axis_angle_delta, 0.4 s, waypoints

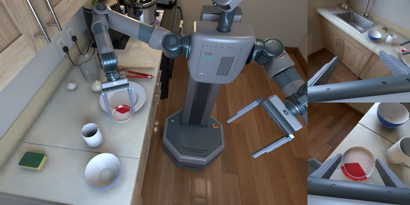R 411 -456 83, 53 26 -81, 44 -90 1, 107. L 573 49 243, 43 -75 -50, -68 -63 36, 128. Camera 940 -196 819, -64 -11 -76, -15 99 -2

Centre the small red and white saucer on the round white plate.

right position: -11.2 -3.5 -0.7; rotation: 0.11 0.12 0.99 1.3; gripper: 9.7
left position: 0.0 0.0 0.0; rotation: 0.33 -0.55 0.77 0.1
